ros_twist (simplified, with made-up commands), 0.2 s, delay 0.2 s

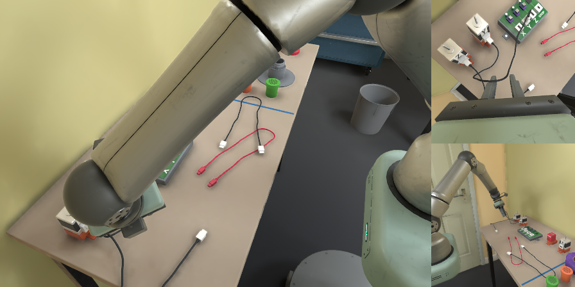R 550 269 103, 22 -37 -90, -67 -73 14, 29. Camera 300 488 578, 28 -66 -70, -92 -38 -1

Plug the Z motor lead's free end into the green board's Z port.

twist: {linear: {x: -0.155, y: -0.067, z: -0.045}, angular: {x: -0.40, y: -0.32, z: -1.27}}
gripper: {position: 0.029}
